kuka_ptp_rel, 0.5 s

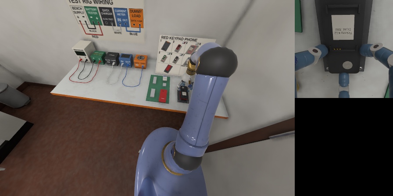R joints 5 29 -10 96 5 57 -69, 521 -104 38, -3 -1 -100, 60 80 -3, 53, tips 0 -36 146, 32 17 146, -27 16 146. Torso joints 405. Base. Camera 12 154 618, 57 3 -82, 5 -100 0

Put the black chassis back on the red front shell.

PTP_REL {A1 0.06, A2 0.32, A3 0.08, A4 0.25, A5 0.05, A6 -0.56, A7 -0.03}
GRIP(54.4)
SET_thumb({thumb_x 0.0, thumb_y -14.7, thumb_z 3.6})
SET_index({index_x 17.5, index_y 14.0, index_z 7.0})
SET_middle({middle_x -12.2, middle_y 7.8, middle_z 4.0})
